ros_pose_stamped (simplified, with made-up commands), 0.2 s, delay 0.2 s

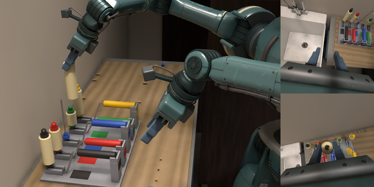R 613 -345 333, 47 -27 -84, -50 -87 0, 35. L 506 84 323, 44 -31 -84, -58 -82 0, 44. Base. Camera 758 752 807, -29 -83 -48, -94 34 -2
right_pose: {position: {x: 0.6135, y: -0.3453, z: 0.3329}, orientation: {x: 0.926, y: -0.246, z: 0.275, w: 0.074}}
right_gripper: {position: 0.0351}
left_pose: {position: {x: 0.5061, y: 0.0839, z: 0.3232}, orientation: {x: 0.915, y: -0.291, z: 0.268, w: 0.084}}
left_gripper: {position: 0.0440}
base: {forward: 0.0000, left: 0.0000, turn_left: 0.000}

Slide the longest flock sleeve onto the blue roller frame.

right_pose: {position: {x: 0.6394, y: -0.3598, z: 0.3300}, orientation: {x: 0.926, y: -0.247, z: 0.275, w: 0.074}}
right_gripper: {position: 0.0272}
left_pose: {position: {x: 0.5061, y: 0.0838, z: 0.3231}, orientation: {x: 0.915, y: -0.291, z: 0.267, w: 0.084}}
base: {forward: -0.0001, left: -0.0001, turn_left: 0.000}
